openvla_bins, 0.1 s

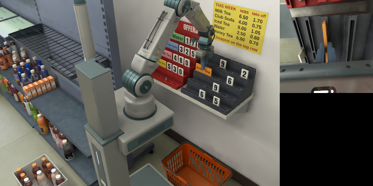R 371 -152 1656, 7 81 58, 74 -44 52, 5. Base. Camera 1016, -7 -81 -58

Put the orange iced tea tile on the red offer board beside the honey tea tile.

128 124 125 128 128 128 0 128 128 128
